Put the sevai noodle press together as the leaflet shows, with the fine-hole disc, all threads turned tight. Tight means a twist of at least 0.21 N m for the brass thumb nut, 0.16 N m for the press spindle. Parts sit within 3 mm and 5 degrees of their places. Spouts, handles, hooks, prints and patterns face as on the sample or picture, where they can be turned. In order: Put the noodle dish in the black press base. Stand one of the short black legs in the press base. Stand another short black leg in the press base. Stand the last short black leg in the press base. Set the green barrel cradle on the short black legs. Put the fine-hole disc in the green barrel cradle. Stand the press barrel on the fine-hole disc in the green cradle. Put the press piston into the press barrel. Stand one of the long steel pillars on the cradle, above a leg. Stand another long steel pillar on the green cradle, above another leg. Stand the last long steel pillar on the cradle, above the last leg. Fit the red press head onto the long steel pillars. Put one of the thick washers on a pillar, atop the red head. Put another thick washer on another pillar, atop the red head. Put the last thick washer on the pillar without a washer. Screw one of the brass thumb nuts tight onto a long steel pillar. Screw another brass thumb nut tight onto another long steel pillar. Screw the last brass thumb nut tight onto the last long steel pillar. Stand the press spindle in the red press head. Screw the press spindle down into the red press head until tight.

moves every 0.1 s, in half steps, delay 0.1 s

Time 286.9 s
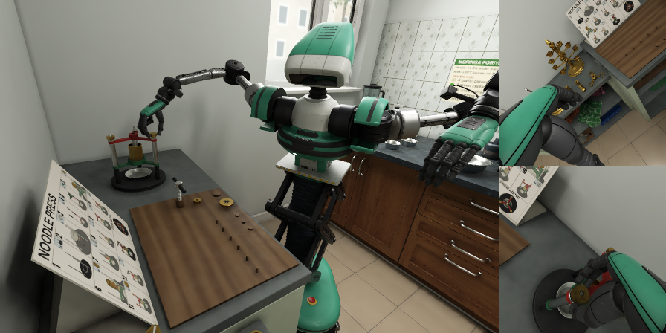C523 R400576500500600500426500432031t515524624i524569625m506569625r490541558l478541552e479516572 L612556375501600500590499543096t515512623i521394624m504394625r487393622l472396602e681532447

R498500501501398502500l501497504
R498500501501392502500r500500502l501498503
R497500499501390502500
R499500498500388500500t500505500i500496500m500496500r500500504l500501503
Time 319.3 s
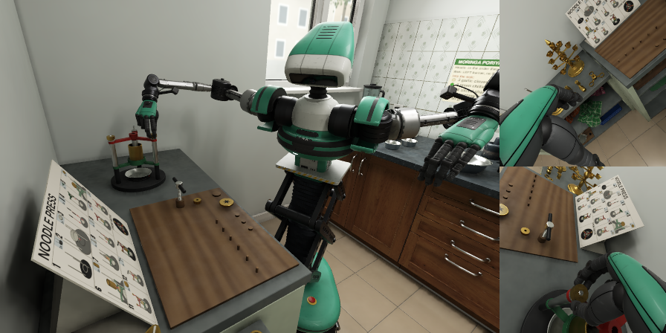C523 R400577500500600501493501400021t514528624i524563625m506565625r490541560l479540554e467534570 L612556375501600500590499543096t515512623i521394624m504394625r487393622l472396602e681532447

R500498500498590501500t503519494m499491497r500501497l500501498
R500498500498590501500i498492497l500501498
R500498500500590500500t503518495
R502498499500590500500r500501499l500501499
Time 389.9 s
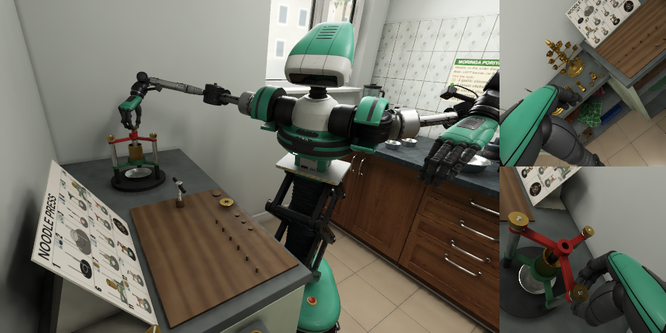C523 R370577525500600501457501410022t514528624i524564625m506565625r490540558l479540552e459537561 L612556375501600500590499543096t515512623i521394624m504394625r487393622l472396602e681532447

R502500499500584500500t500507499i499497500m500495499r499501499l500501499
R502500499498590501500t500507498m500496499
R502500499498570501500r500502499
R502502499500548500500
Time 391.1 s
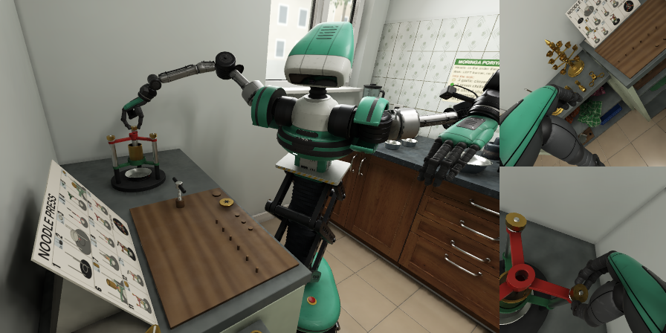C523 R369576525499600501401499489022t514528624i524565625m506566625r490543556l478542551e471507557 L612556375501600500590499543096t515512623i521394624m504394625r487393622l472396602e681532447

Rt502511497i499494498m500492497
hold
R502500499499502498500
R502500499499516498500
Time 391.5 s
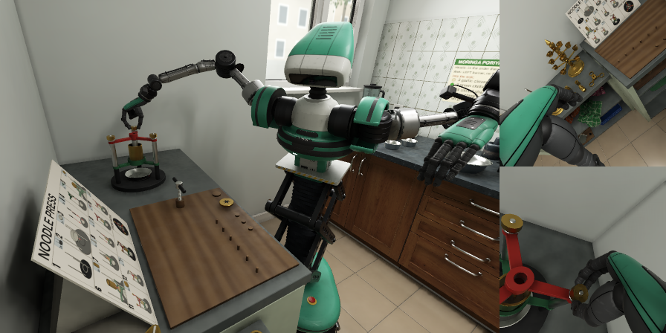C523 R369576525498600501400498491022t514528624i524565625m506566625r490543556l478542551e471507557 L612555375501600500590499543096t515512623i521394624m504394625r487393622l472396602e681532447

R503502501500530500500
R502502499502538499500t502512497
R502502499502538499500
R502502499499538498500i499493498
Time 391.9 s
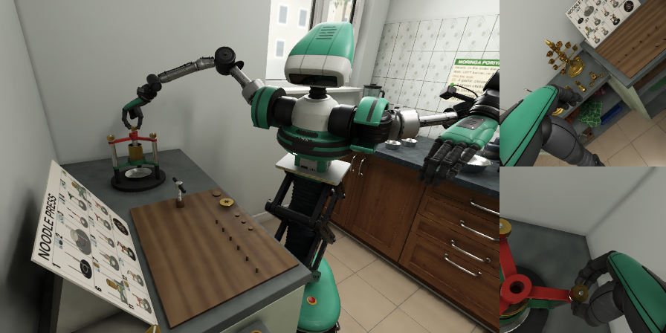C523 R369576525498600501401498511022t515529624i524565625m506566625r490543556l478542551e470501549 L612556375501600500590499543096t515512623i521394624m504394625r487393622l472396602e681532447

R502500499500540500500t502512497e493490468
R501500497500540500500e489500479
R501500497500540500500e487506484
R501500497499540498500e485510485
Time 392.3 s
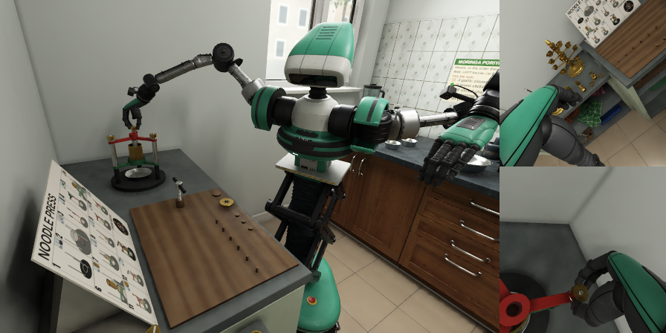C523 R369576525498600501407498537022t515529624i524565625m506566625r490543556l478542551e469500543 L612555375501600500590499543096t515512623i521394624m504394625r487393622l472396602e681532447

R501500497499544498500e481512482
R501500497499568498500
R501500497500596500500e455530436
R501500497500616500500
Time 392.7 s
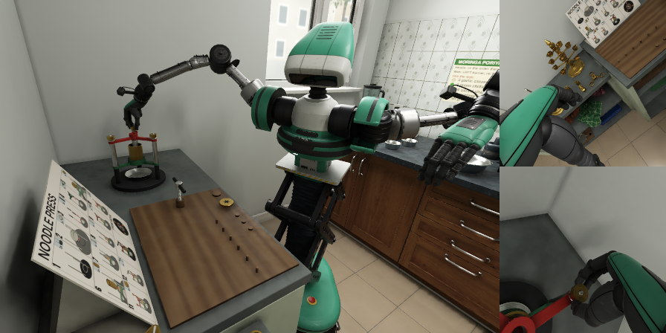C523 R369575524498600500422499563022t515529624i524565625m506566625r490543556l478542551e465502539 L612555375501600500590499543096t515512623i521394624m504394625r487393622l472396602e681532447

R501500497500614500500
R501500497499590498500
R501500497499560498500
R502500499499544498500
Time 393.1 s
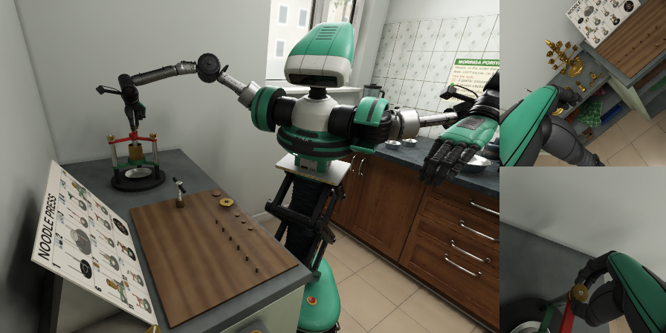C523 R369576524498600501488499599022t515529624i524565625m506566625r490543556l478542551e454515522 L611556375501600500590499543096t515512623i521394624m504394625r487393622l472396602e681532447

R500500500499540498500
R499500498499540498500
R499500498498536501500t500509498i499495499m500494498
R501500497t500503500i499498500m500498500
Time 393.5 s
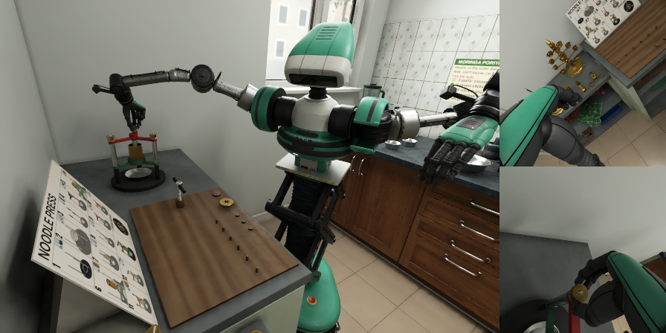C523 R369576523499600501516499599022t515529624i524565625m506566625r490543556l478542551e449526514 L612556375501600500590499543096t515512623i521394624m504394625r487393622l472396602e681532447

R501500497500502500500t500499500i500501500m500501500
R501500497500474500500t501499500i500501500
R500500500500452500500t500498500i500502500m500501500e525422544
R502498499498438501500t500497500i500502500m500502500
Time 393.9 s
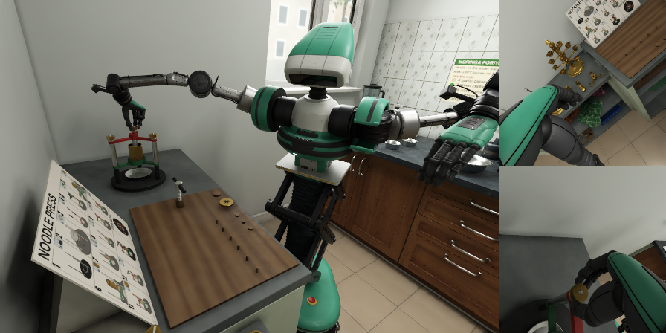C523 R369576523498600501511499599025t515527624i524567625m506568625r490543556l478542551e452520518 L612556375501600500590499543096t515512623i521394624m504394625r487393622l472396602e681532447

R503498501500428500500t500498500
R500500500500408500500
R500498500500392500500e553442597
R503498501500384500500r500500501l500500501
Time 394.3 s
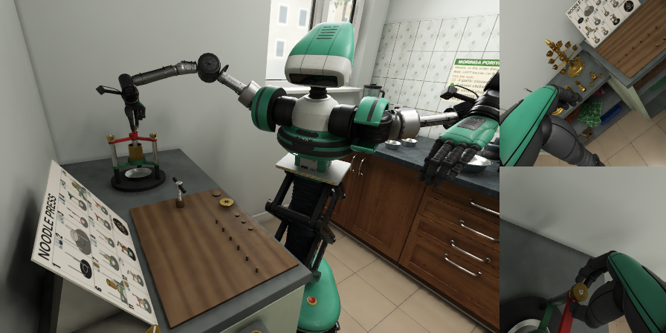C523 R369576524499600501457499590029t515525624i524569625m506570625r490543556l478542551e460507533 L612556375501600500590499543096t515512623i521394624m504394625r487393622l472396602e681532447

R503498501501396502500t500499500r500499502
R502502499501424502500i500501500m500501500r500500503l501498503e532498569
R500500500500450500500r500499503l500499503
R500500500500460500500t500499500r500497504l501497504
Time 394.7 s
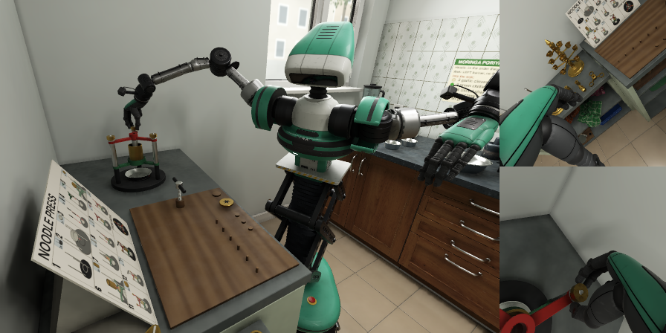C523 R370576524498600501412498547030t515525624i524569625m506570625r490542559l479540553e467505548 L612556375501600500590499543096t515512623i521394624m504394625r487393622l472396602e681532447

R500498500498462501500r500497504l500499505
R501498502498462501500r500498503
R501500502500462500500i499501500r500500502
R500500500500462500500r500500502l501500501
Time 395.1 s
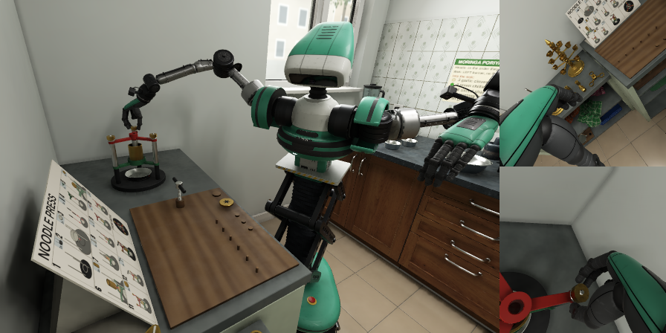C523 R370576524498600501403498526031t515524624i524570625m506570625r491539563l478539558e469507554 L612556375501600500590499543096t515512623i521394624m504394625r487393622l472396602e681532447

R498500501500462500500
R498500501500462500500r500501501
R501500502500462500500r500501501
R501500502500462500500
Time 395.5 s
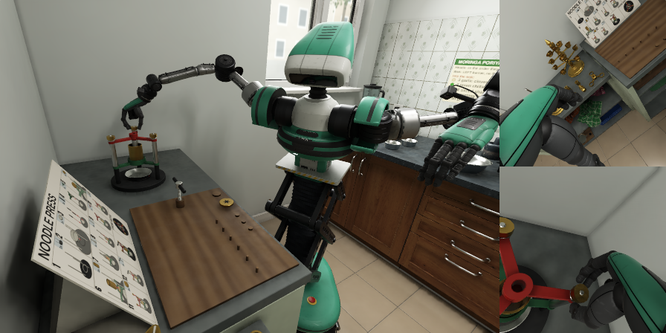C523 R369576525499600501400499499032t515524624i523571625m506570625r491539565l479539559e470512561 L612556375501600500590499543096t515512623i521394624m504394625r487393622l472396602e681532447

R501498502500450500500
R499500503502430499500
R499500503500410500500
R498500501500398500500
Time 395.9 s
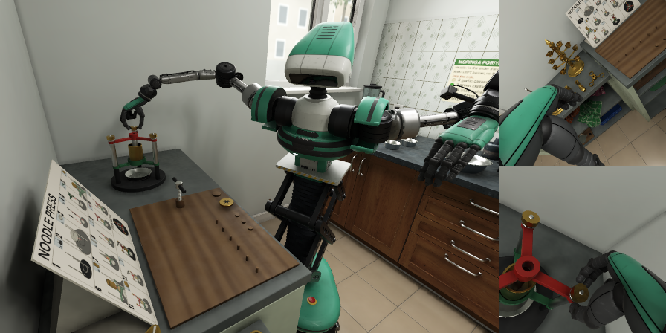C523 R370577525500600501409500458032t515524624i523571625m506570625r491540565l479539559e468526568 L612556375501600500590499543096t515512623i521394624m504394625r487393622l472396602e681532447

R497498499501394502500t500501500i500499500m500497500
R499500498501412502500t500504500i500496500m500495500
R500500500501438502500m500495500
R501500502502456499500t500499500i500496500m500495499
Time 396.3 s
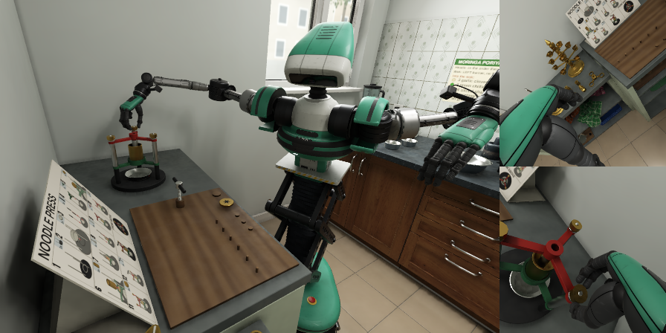C523 R370577525499600500452500412027t515525624i523568625m506567626r491540565l479539559e459540561 L612556375501600500590499543096t515512623i521394624m504394625r487393622l472396602e681532447

R500500504502460499500t500498500i500496500m500496500
R500504504502464499500i500496500m500499500
R500504504502466499500t500504500i500498500m500498499
R503500501502476499500t501516497i499493498m500493497r499501498l500500499
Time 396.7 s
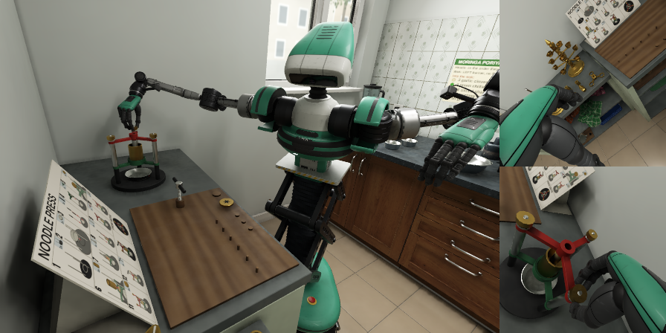C523 R370577525500600500475500403026t515524624i524566626m506565626r491540565l479539559e453548551 L612556375501600500590499543096t515512623i521394624m504394625r487393622l472396602e681532447

Rt502526492i498488496m500487495r500500497l500500497
R503498503503500501500t503529489i498488495m500487494r500500497
R503498501502504499500t503528490i498487496m499485494r500500497l501500497
R503498501502504499500t503526491r500500497
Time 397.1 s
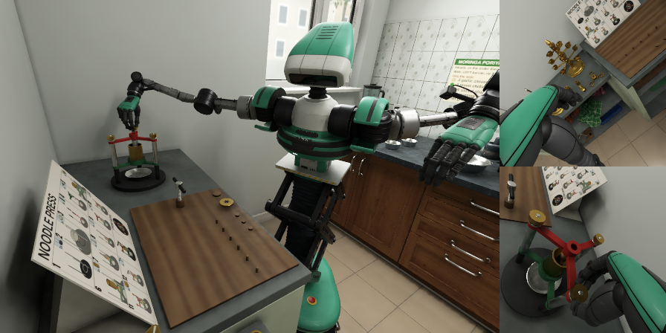C523 R370578525500600500485500401021t515528624i523564625m506564625r490540563l479539557e450548544 L612556375501600500590499543096t515512623i521394624m504394625r487393622l472396602e681532447

R503498501500504500500t503525491r500500497l501501498
R501498502t503524492i499489497m500486495r500500497l500500498
Rt503522493i499490497m500488495l500500498
Rt503520493i499491497r499501498l500500498
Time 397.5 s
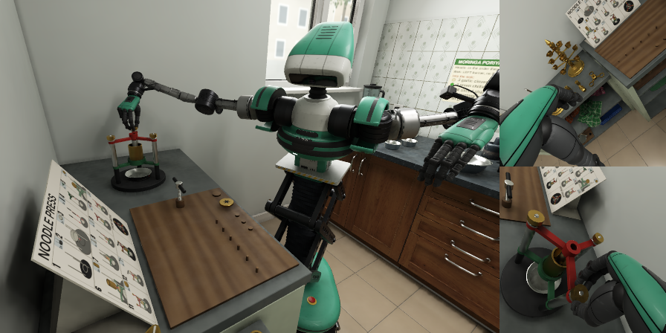C523 R370578525500600500483501401021t514528624i523563625m505564625r491540559l479540554e450549545 L612556375501600500590499543096t515512623i521394624m504394625r487393622l472396602e681532447

R501500502500504500500t503518495i499492498m500489496l500501498
R500500504500514500500t502517495i499493498m500490496
R500498504500526500500r500501499l500501499
R501498502500532500500r500501499l500501499
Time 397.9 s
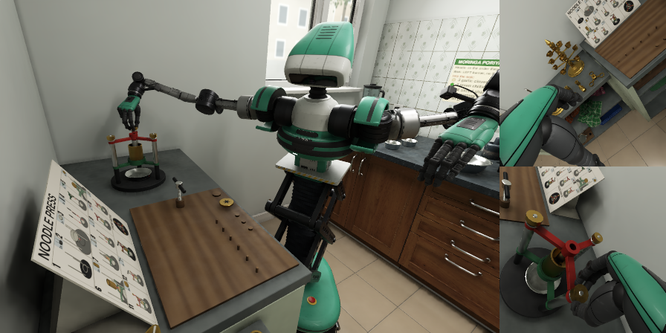C523 R370578525500600500478500402021t514528624i524564625m505564625r490541557l479540552e453549551 L612556375501600500590499543096t515512623i521394624m504394625r487393622l472396602e681532447

R502498499500534500500r500501499
R502498499500536500500i499492497m500489496r500502499
R503498501500542500500
R503498501500564500500t503518495
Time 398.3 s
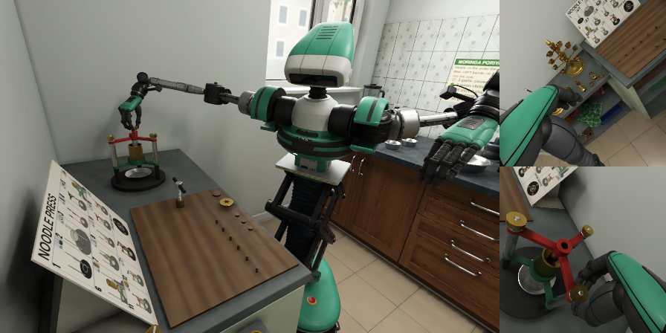C523 R370577525499600501456501410021t514528624i524564625m505564625r490543556l478541551e460536561 L612556375501600500590499543096t515512623i521394624m504394625r487393622l472396602e681532447

R503500501499588498500t503519494i498492498m500488495
R503500501497602499500t503520494
R504500500498600501500t503520494i498491498e540390483
R504500498501578502500
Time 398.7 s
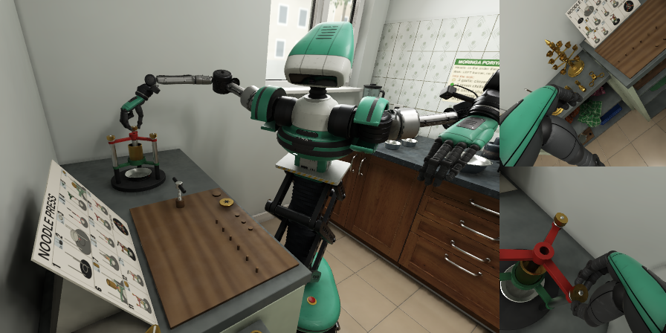C523 R369577525500600501414500449021t515528624i524564625m505564625r490543556l478541551e469519565 L612556375501600500590499543096t515512623i521394624m504394625r487393622l472396602e681532447

R504500498500554500500
R504500498500540500500
R504500498500536500500t502518494
R504500498500536500500
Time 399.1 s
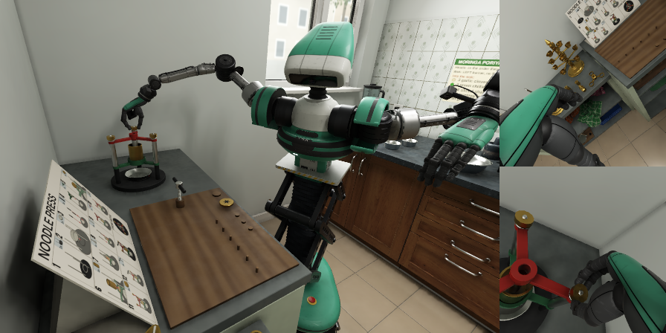C523 R369576525499600501401499484021t515528624i524564626m505564625r490543556l478541551e471508557 L611556375501600500590499543096t515512623i521394624m504394625r487393622l472396602e681532447

R504500498499536498500
R504500498499536498500
R504500498500534500500
R503500497500534500500
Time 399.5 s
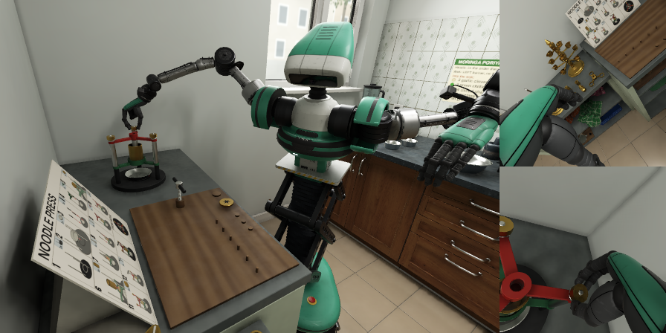C523 R369576525499600501400499505021t515528624i524564626m505564625r490543556l478541551e471503551 L612556375501600500590499543096t515512623i521394624m504394625r487393622l472396602e681532447

R503500497500536500500e495486467
R503498497500536500500e493496479
R503500497500540500500e489502485
R503498497499562498500e478510475
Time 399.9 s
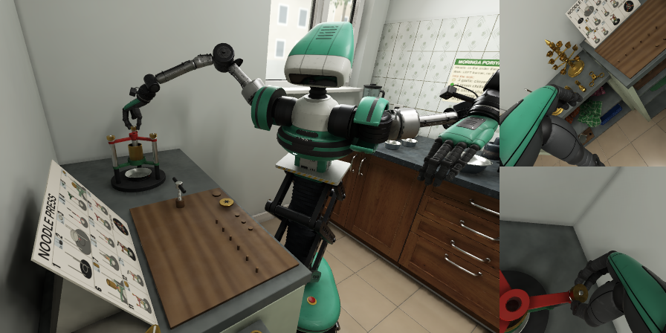C523 R369576525498600501405498530021t515528624i524564626m505564625r490543556l478541551e469500544 L612556375501600500590499543096t515512623i521394624m504394625r487393622l472396602e681532447

R503498497497586499500e465520459
R501498497500602500500
R501498497500604500500
R500498496500606500500
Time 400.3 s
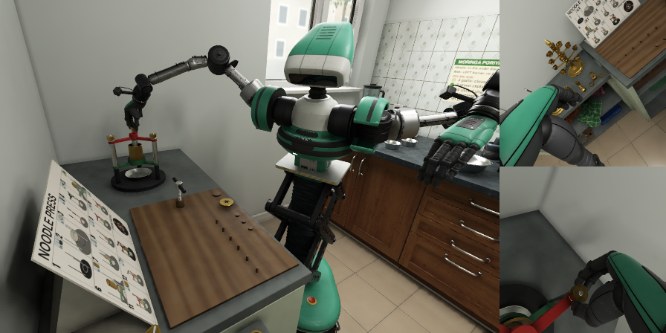C523 R369576524499600501437498578021t513528624i524564626m506564625r490543556l478541551e461505533 L612556375501600500590499543096t515512623i521394624m504394625r487393622l472396602e681532447

R503498497500602500500
R503500497500586500500t507518495i499493497
R503500497499568498500
R503498497499558498500
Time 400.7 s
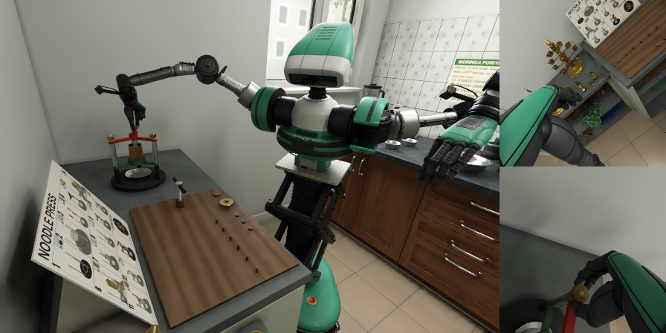C523 R369576524498600501495499600020t510529623i525563625m506564625r490543556l478541551e453517519 L611555375501600500590499543096t515512623i521394624m504394625r487393622l472396602e681532447

R502498499500548500500t506510498i498496499m500493498
Rt501501500i499498500m500499500
R501498497498506501500t500499500i500499500m500501500
Rt500498500i500500499m500502500
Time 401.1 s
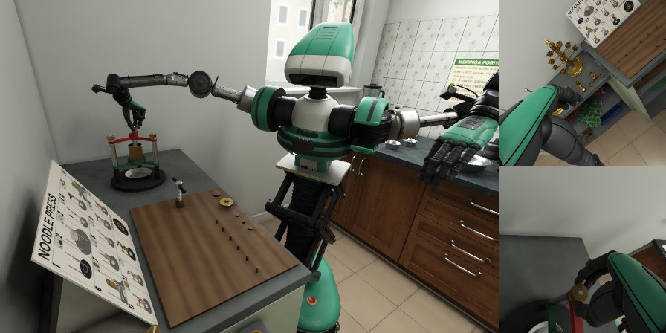C523 R369576523498600501521499598022t510528624i525565626m506565626r490543556l478541551e449527513 L612556375501600500590499543096t515512623i521394624m504394625r487393622l472396602e681532447

R500500500500494500500t500497500i500501500m500502500
R499500498500494500500t500497500i500501500m500503500
R499498498500484500500t500496500i500503500m500503500
R500498500500462500500t500498500e522438530
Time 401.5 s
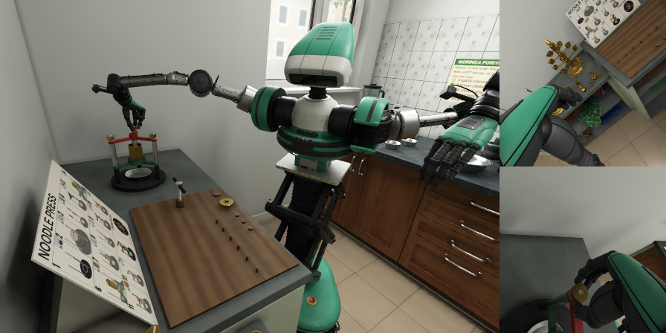C523 R369576523498600501518500598027t510525624i525567625m506568626r490543556l478541551e450524514 L612556375501600500590499543096t515512623i521394624m504394625r487393622l472396602e681532447

R500498500500440500500
R503498501500422500500
R503498501500404500500e549424583
R503498501500390500500
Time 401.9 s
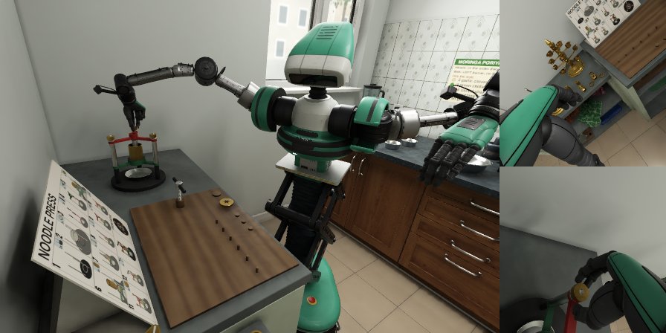C523 R369576523499600501475499597031t510524623i525569625m506570626r490543556l478541551e458509527 L612556375501600500590499543096t515512623i521394624m504394625r487393622l472396602e681532447

R503500501500384500500t503500500i499501500m500501499r500498504l500500503e556458604
R502502499498396501500t504500500r500499503l500499503
R502500499499426503500t504500501r500498506l501498506
R499498498499450503500r500499504l500499504
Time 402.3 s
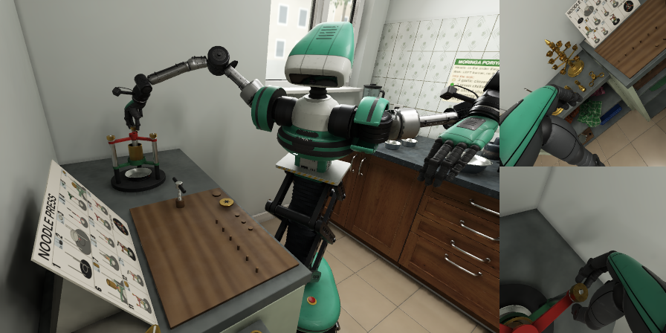C523 R370576524499600500416499555032t513524624i524570625m506570625r490542559l478541554e467504545 L612556375501600500590499543096t515512623i521394624m504394625r487393622l472396602e681532447

R500500500500460500500m501500500r500500504l500500503
R500498500500462500500t501500500r500500502l500500502
R501498502500462500500r500500502e509510531
R498498501500462500500r500500502
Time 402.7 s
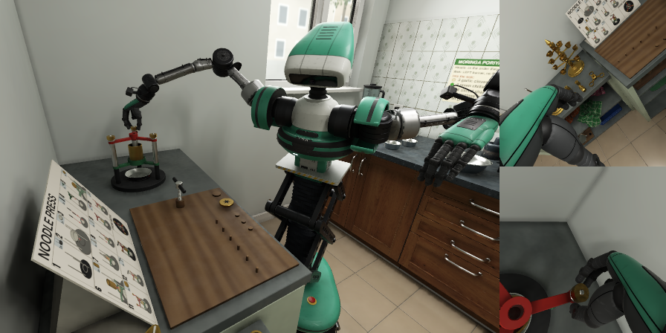C523 R370576524499600501404499529032t515524624i524570625m507570625r490541564l478540558e469506553 L612556375501600500590499543096t515512623i521394624m504394625r487393622l472396602e681532447

R498500501500462500500r500500502l501500501
R500500500500462500500r500499501
R501500502500462500500r500499501
R501500502500462500500
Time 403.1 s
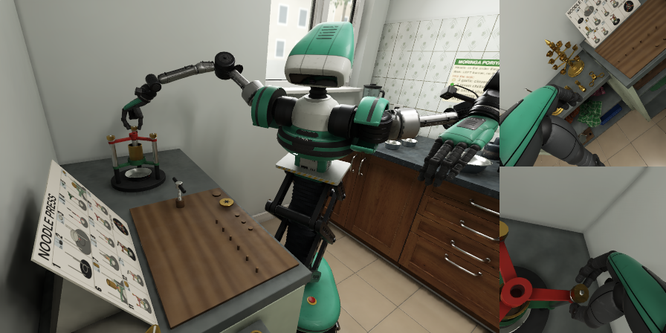C523 R370576525499600501400499503032t515524624i524570625m507570625r490540566l479539559e470511559 L612556375501600500590499543096t515512623i521394624m504394625r487393622l472396602e681532447

R501500502500460500500
R500498500500460500500
R499500503500462500500
R501500502500462500500
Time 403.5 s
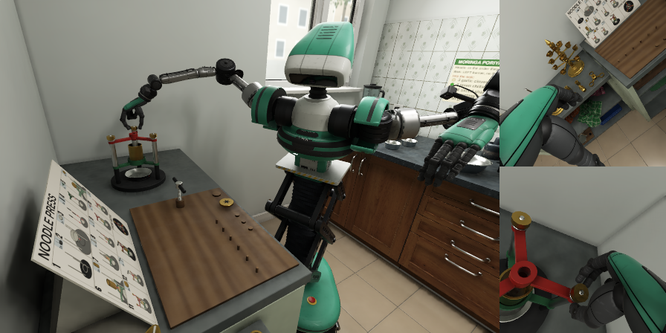C523 R370576525499600501402499479032t515524624i524570625m507570625r490540566l479539559e470516564 L612556375501600500590499543096t515512623i521394624m504394625r487393622l472396602e681532447

R501500502500462500500
R500500500500460500500
R500500500500460500500
R498500501500448500500
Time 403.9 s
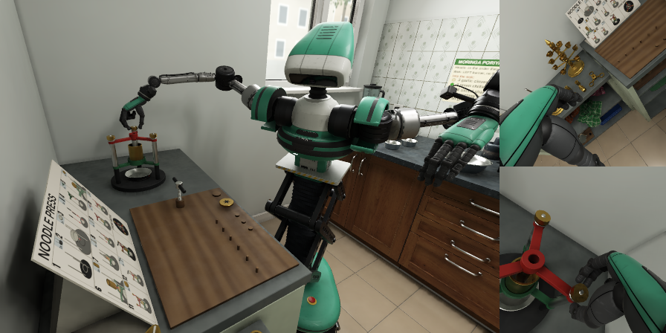C523 R370577525499600501413500451032t515524624i524570625m507570625r490540566l479539559e468526568 L612556375501600500590499543096t515512623i521394624m504394625r487393622l472396602e681532447

R498498501500422500500
R498498501500410500500t500504500i500496500m500496500
R498500501501424502500t500505500
R500502500501446502500i500496500m500496500
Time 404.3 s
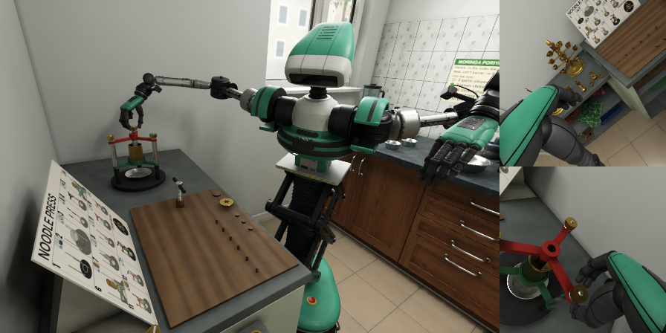C523 R370577525500600500447500415028t515526624i524568625m507568625r490540566l479539559e460539562 L612556375501600500590499543096t515512623i521394624m504394625r487393622l472396602e681532447

R500498500503458501500t500499500i500496500m500496500
R499500503503464501500i500496500m500496500
R498504505502466499500t500505499i499499500m500499500
R499504503502470499500t501518496i499495498m499495498r500501498l500500499
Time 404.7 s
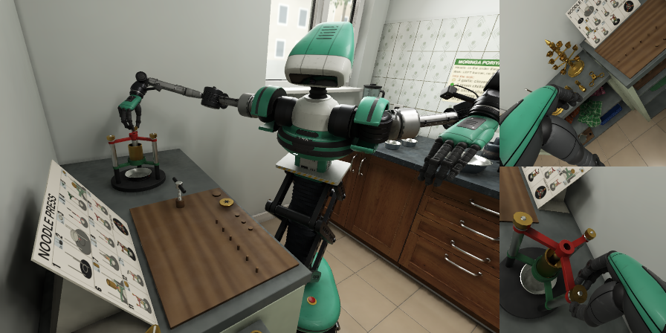C523 R370577525499600500474500403025t515525624i524565626m507565625r490540566l479539559e452549549 L612556375501600500590499543096t515512623i521394624m504394625r487393622l472396602e681532447

R504502498501480497500t502526491i498488496m499490495r500500497l500500497
R502500499502494499500t503528490i498486496m499488495r500500497
R503498501502502499500t503527490r500500497l501500498
R502498499503506501500i498486496r500500497l501501498
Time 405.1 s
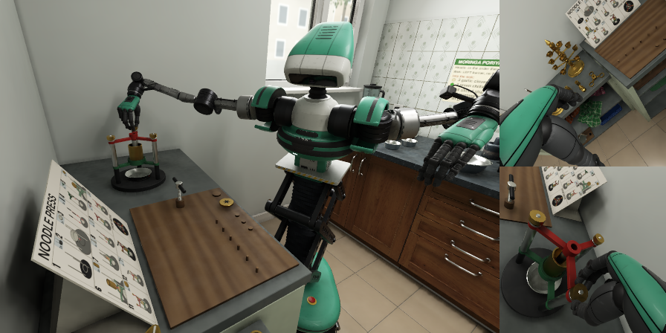C523 R370578525501600500485500401020t515529624i524565625m505564624r490540563l479540556e450548543 L611555375501600500590499543096t515512623i521394624m504394625r487393622l472396602e681532447

R502498499503506501500t503525492i498487496r500500497l501501498
R500498500500508500500t503523492i498488496m500491496r500500497l500500498
R501500502500516500500t503522493i499489497m501492497r500500497l500500498
R501498502501524502500t503521493i499490497l500500498
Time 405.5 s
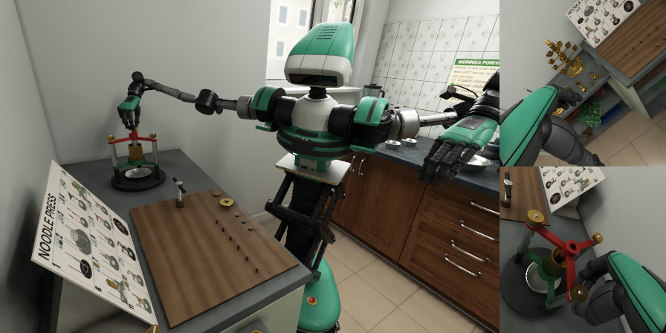C523 R370578525501600500481500402021t514529624i523564625m505564624r491540560l479540554e451549548 L612556375501600500590499543096t515512623i521394624m504394625r487393622l472396602e681532447

R502498499503530501500t504520494m500492497r499501498l500501498
R501498497500532500500t505518495
R501498497500534500500i498491497
R500498500499534498500r500501499l500501499
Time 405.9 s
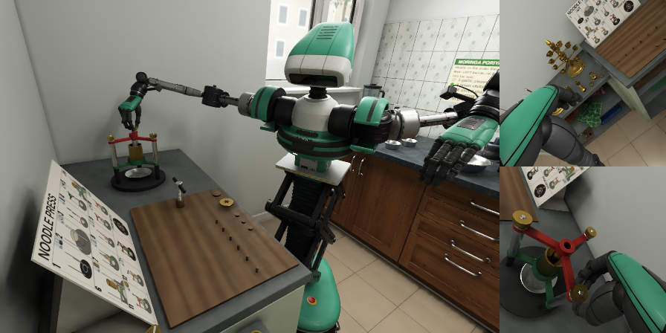C523 R370577525499600501463501407021t511528624i524564625m506565625r490541557l479541552e458539559 L612556375501600500590499543096t515512623i521394624m504394625r487393622l472396602e681532447

R500500500499524498500
Rt509519495i498493498r500501499
hold
Rt511519494r500502499
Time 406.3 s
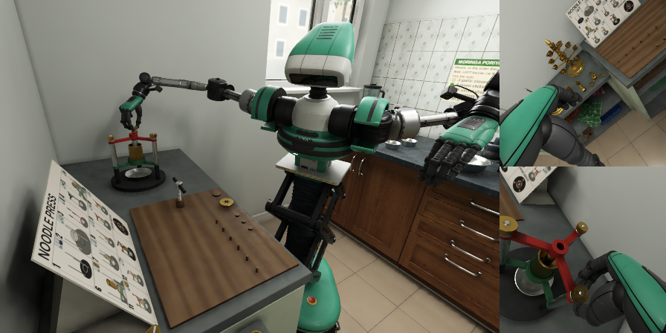C523 R370577525500600501451501413021t511528624i524563625m506565625r490542556l478542551e460536562 L612556375501600500590499543096t515512623i521394624m504394625r487393622l472396602e681532447

hold
R498500501501506502500t506518494
R498500501501518502500t505519494
R498500501500528500500i499493498
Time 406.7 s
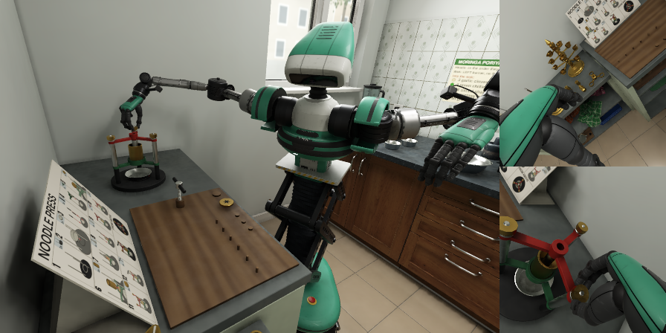C523 R370577525500600501450500413021t515529624i524563625m506565625r490543556l478542551e461535562 L612556375501600500590499543096t515512623i521394624m504394625r487393622l472396602e681532447

R498500501500534500500t505520494m499490496
R496500502500534500500t506520494
R497500503500534500500t508520494m499489496
R497500503500534500500
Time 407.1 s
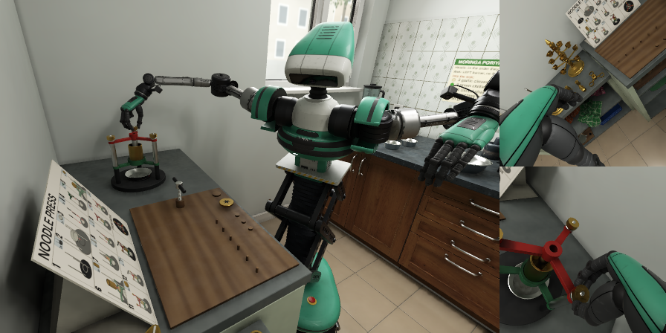C523 R370577525500600501432500426020t513529624i524562625m506566625r490543556l478542551e465529566 L612556375501600500590499543096t515512623i521394624m504394625r487393622l472396602e681532447

R497500503500534500500
R497500503500534500500
R497500503500534500500
R497500503501528502500
